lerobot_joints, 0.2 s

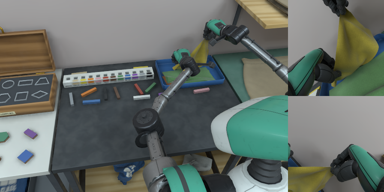R joints 115 27 -75 59 54 -44 23, 849 -143 995, 54 0 -84, 81 27 52, 0, tips 16 36 123, 22 48 125, 5 45 124, -12 47 122, -28 49 109. L joints 101 8 -72 60 21 -56 56, 816 -21 872, 49 -1 -87, -87 10 -49, 0, tips 15 -37 125, 22 -51 126, 2 -47 125, -13 -47 122, -28 -49 109. Torso joints 92. Base. Camera -76 343 1593, 69 -13 -72, -18 -98 1
{"right_j1.pos": 115.1, "right_j2.pos": 26.9, "right_j3.pos": -75.3, "right_j4.pos": 59.3, "right_j5.pos": 53.7, "right_j6.pos": -43.6, "right_j7.pos": 22.9, "right_grip.pos": 0, "right_thumb_x.pos": 16.2, "right_thumb_y.pos": 36.0, "right_thumb_z.pos": 123.0, "right_index_x.pos": 21.9, "right_index_y.pos": 48.2, "right_index_z.pos": 125.0, "right_middle_x.pos": 4.9, "right_middle_y.pos": 44.6, "right_middle_z.pos": 124.3, "right_ring_x.pos": -12.2, "right_ring_y.pos": 46.6, "right_ring_z.pos": 121.8, "right_little_x.pos": -27.6, "right_little_y.pos": 48.8, "right_little_z.pos": 109.0, "left_j1.pos": 100.9, "left_j2.pos": 8.0, "left_j3.pos": -71.8, "left_j4.pos": 60.4, "left_j5.pos": 21.3, "left_j6.pos": -55.6, "left_j7.pos": 55.6, "left_grip.pos": 0, "left_thumb_x.pos": 15.4, "left_thumb_y.pos": -37.3, "left_thumb_z.pos": 124.8, "left_index_x.pos": 21.5, "left_index_y.pos": -51.0, "left_index_z.pos": 125.9, "left_middle_x.pos": 2.1, "left_middle_y.pos": -47.5, "left_middle_z.pos": 125.4, "left_ring_x.pos": -12.6, "left_ring_y.pos": -46.9, "left_ring_z.pos": 121.8, "left_little_x.pos": -27.8, "left_little_y.pos": -48.8, "left_little_z.pos": 109.3, "t1.pos": 92.0, "forward.pos": 0.0, "left.pos": 0.0, "turn_left.pos": 0.0}

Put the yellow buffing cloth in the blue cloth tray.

{"right_j1.pos": 114.9, "right_j2.pos": 27.2, "right_j3.pos": -75.3, "right_j4.pos": 59.7, "right_j5.pos": 54.1, "right_j6.pos": -43.6, "right_j7.pos": 22.2, "right_grip.pos": 0, "right_thumb_x.pos": 19.4, "right_thumb_y.pos": 67.6, "right_thumb_z.pos": 107.1, "right_index_x.pos": 17.8, "right_index_y.pos": 27.1, "right_index_z.pos": 114.6, "right_middle_x.pos": 4.7, "right_middle_y.pos": 36.6, "right_middle_z.pos": 119.8, "right_ring_x.pos": -12.2, "right_ring_y.pos": 46.6, "right_ring_z.pos": 121.8, "right_little_x.pos": -27.4, "right_little_y.pos": 49.0, "right_little_z.pos": 108.8, "left_j1.pos": 102.4, "left_j2.pos": 10.1, "left_j3.pos": -71.5, "left_j4.pos": 61.3, "left_j5.pos": 24.5, "left_j6.pos": -54.4, "left_j7.pos": 51.3, "left_grip.pos": 0, "left_thumb_x.pos": 20.6, "left_thumb_y.pos": -76.6, "left_thumb_z.pos": 103.3, "left_index_x.pos": 18.2, "left_index_y.pos": -26.5, "left_index_z.pos": 113.2, "left_middle_x.pos": 4.6, "left_middle_y.pos": -36.9, "left_middle_z.pos": 118.9, "left_ring_x.pos": -12.6, "left_ring_y.pos": -46.9, "left_ring_z.pos": 121.8, "left_little_x.pos": -27.8, "left_little_y.pos": -48.8, "left_little_z.pos": 109.3, "t1.pos": 92.1, "forward.pos": 0.0, "left.pos": 0.0, "turn_left.pos": 0.0}
